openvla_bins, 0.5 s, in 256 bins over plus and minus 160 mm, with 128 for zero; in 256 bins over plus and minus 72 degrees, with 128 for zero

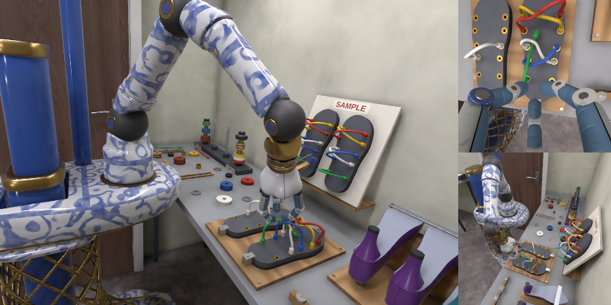R 117 145 605, 7 81 59, 2 59 -81, 19, tips 0 -18 146, 15 9 146, -15 9 146. Base. Camera 451, 9 -95 -29

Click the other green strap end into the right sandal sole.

125 120 135 120 114 79 37 128 128 128 128 128 128 128 128 128 128 128 128
